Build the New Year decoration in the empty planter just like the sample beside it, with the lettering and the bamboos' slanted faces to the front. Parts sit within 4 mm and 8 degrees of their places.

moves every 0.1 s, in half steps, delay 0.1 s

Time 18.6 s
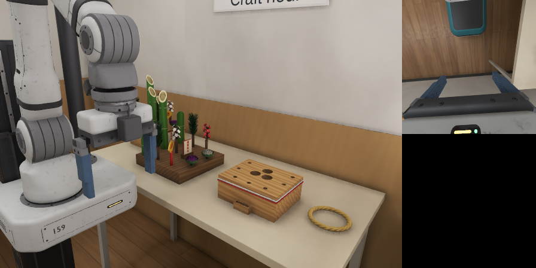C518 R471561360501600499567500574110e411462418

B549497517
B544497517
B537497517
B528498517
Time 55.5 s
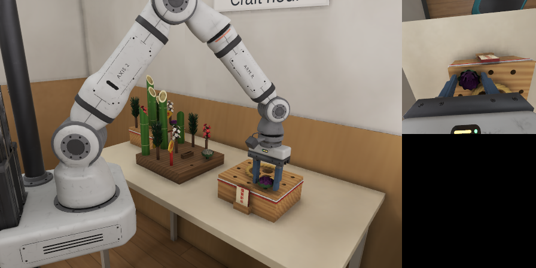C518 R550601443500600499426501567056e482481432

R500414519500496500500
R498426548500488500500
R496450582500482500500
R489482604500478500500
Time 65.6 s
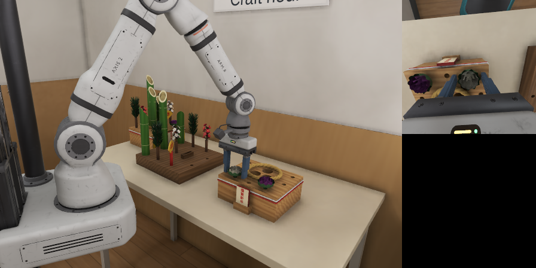C518 R529601462500600500426500567057e471475440

R484412514500494500497
R459418531500488500500
R436438550500480500500
R418466564500476500497
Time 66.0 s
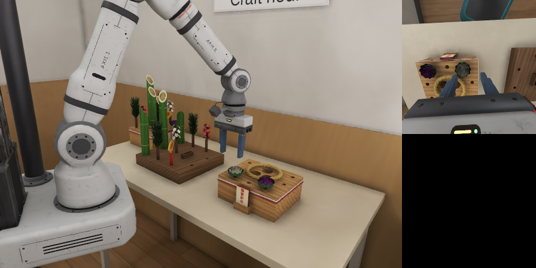C518 R522586468500600500420500561054e457468437

R410484569499472502500
R409496570499472502497
R408496572500472500500
R408498572502472501497
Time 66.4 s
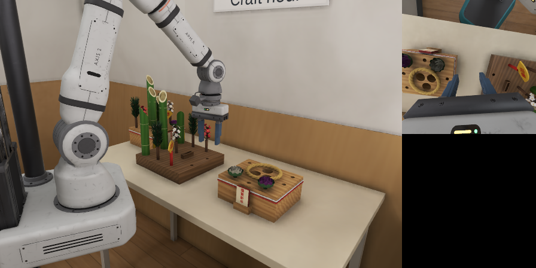C518 R504583482501600499410501544048e447466439

R408498572502472501500
R408500572502472501497
R410500573502472501500
R412508570501472503497
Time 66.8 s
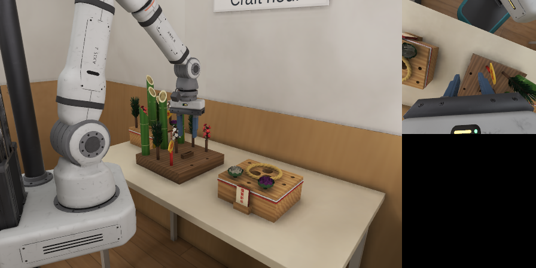C518 R485583497501600500403501526042e440465441

R421518562499474502500
R448530541500484500497
R476534520502492501500
R495526504502498501497
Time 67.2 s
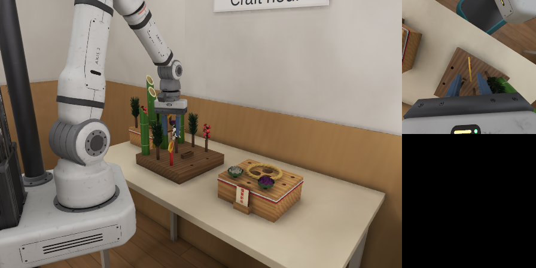C518 R473588506500600500401501513036e439466447

hold
R500502500500500500497
hold
R502500501500500500497
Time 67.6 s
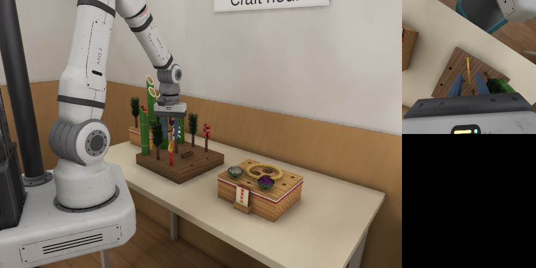C518 R473590506500600500401500513030e440467448

R500500500
R500500500500500500497
hold
hold
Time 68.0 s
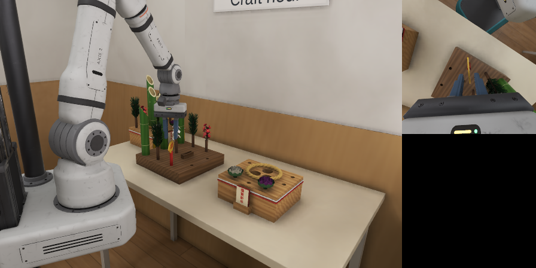C518 R474590506500600500401500513024e440467448

R498518499
R497534498
R498544499
R500536500
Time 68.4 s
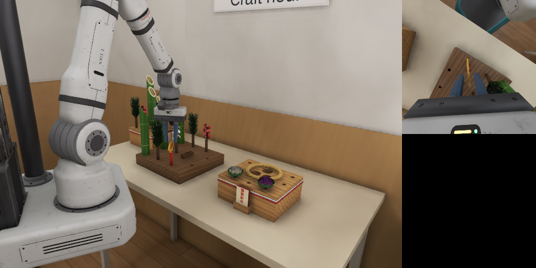C518 R473595506500600500401500513024e442468452

R499522497
R498508499
hold
R500500500500502500476
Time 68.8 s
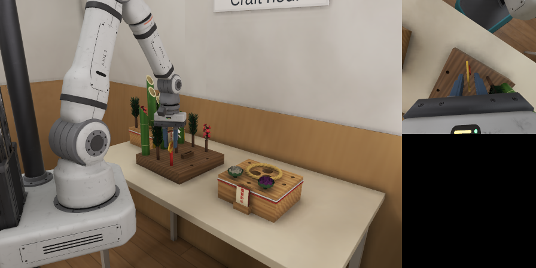C518 R473598506500600500401500513024e443469454

hold
hold
hold
hold
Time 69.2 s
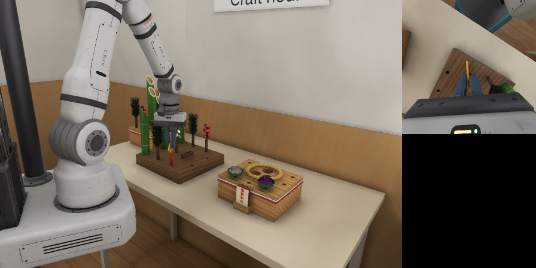C518 R473598506500600500401500514004e443469454

hold
hold
hold
R502478501
R502454501
